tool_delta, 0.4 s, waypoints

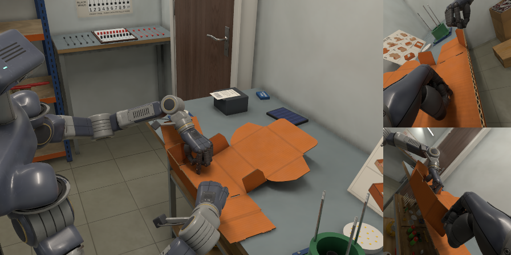R 48 671 823, 18 77 61, 10 -63 77, 0, tips 21 44 80, 18 45 124, 6 43 74, -10 40 66, -22 39 60. L 21 712 1038, 11 97 -20, -66 22 72, 0, tips 21 -44 80, 18 -47 124, 7 -43 74, -10 -40 66, -22 -38 60. Base. Camera 727, 0 47 88, 100 0 0

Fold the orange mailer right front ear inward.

R503547530502510494500t500500500i499505502m500500501r500500500l500500500 L499501511499500500500t500500500i497485503m500500500r500500500l500500500 B500500500
